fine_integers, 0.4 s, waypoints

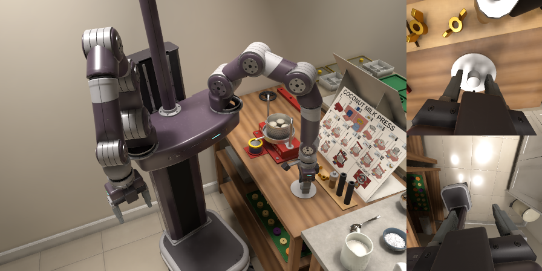R 282 -319 1098, 1 0 -100, -1 -100 0, 78. L 352 345 788, 0 0 -100, 81 -58 0, 50. Base. Camera 931 -422 1831, -68 38 -63, 56 82 -11
28246,-31912,109785,-31405,94,-119,7837,35212,34492,78770,27925,14300,-36,5014,0,0,0

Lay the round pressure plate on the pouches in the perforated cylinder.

28227,-31925,109777,-31407,93,-135,7837,35199,34513,78429,27921,14302,40,5014,-2,1,1
